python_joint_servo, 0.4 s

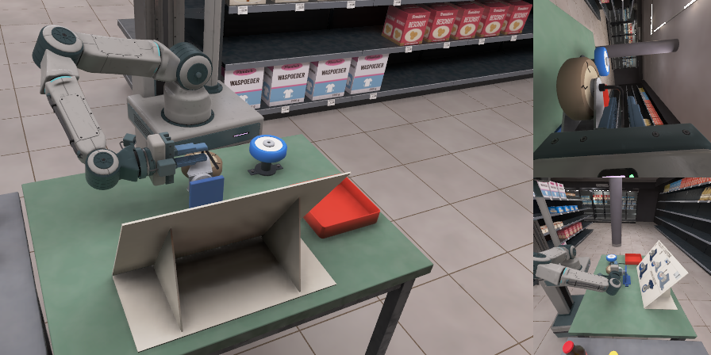R joints -90 -71 -113 101 19 81 -25, 444 -155 137, 10 99 -1, 0 1 100, 18. Torso joints 440. Base. Camera 1297 -613 773, -64 50 -58, 55 83 10
arm.servo_j([-1.578, -1.242, -1.967, 1.765, 0.338, 1.406, -0.440])
arm.gripper.move(0.018)
torso.move(0.440)
base.move(0.000, 0.000, 0.000)

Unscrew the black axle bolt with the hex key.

arm.servo_j([-1.589, -0.936, -1.943, 1.729, 0.183, 1.369, -0.340])
